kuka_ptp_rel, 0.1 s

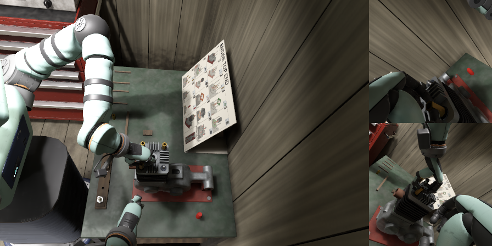R joints 70 80 -28 112 138 -78 5, 475 -184 1081, 8 20 -98, 36 91 21, 14, tips 14 20 91, 14 58 92, 6 36 62. L joints 137 38 -96 107 111 -92 131, 487 -31 1045, 5 1 -100, -99 -10 -5, 3, tips 15 -27 90, 15 -48 91, 6 -36 58. Torso joints 179. Base. Camera 512 -331 1797, 12 51 -85, 99 -2 13

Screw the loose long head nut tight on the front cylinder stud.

R: PTP_REL {A1 0.01, A2 0.12, A3 0.10, A4 0.04, A5 0.13, A6 -0.02, A7 -0.01}
R: GRIP(14.0)
L: PTP_REL {A1 -5.70, A2 3.25, A3 5.40, A4 0.98, A5 -2.89, A6 5.58, A7 -16.02}
L: GRIP(0.0)
L: SET_middle({middle_x 0.0, middle_y 0.0, middle_z -1.3})
